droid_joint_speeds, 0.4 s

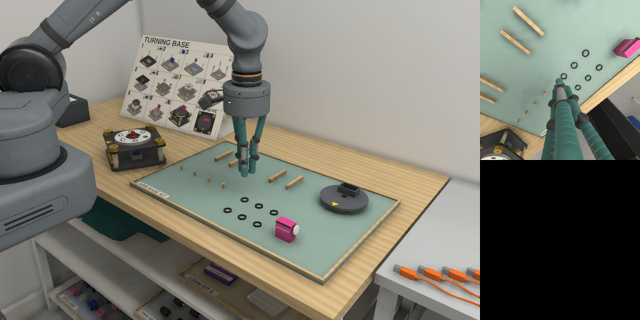R joints -47 81 41 96 -14 50 -40, 502 -107 883, 0 -1 -100, -10 -99 1, 12. Torso joints 755. Camera -171 -648 1319, 69 58 -43, 64 -77 1

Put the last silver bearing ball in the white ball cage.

[-0.54, 0.03, -0.11, 0.16, 0.01, -0.05, 0.64, 1.00, 0.001]
